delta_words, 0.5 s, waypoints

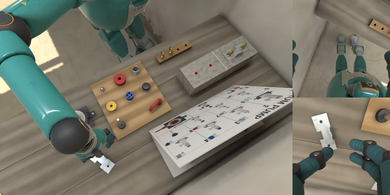R -155 594 56, 0 100 0, 71 0 70, 23, tips 0 -21 145, 12 20 146, -12 20 146. L 272 391 652, 0 100 0, -61 0 -80, 126, tips 0 75 145, 12 -74 147, -12 -74 147. Camera 1568, -1 93 36, 100 1 0

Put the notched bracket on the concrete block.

R left 20 down 53 near 16 ccw 9 open 1t500500500i500499500m500500500 L right 0
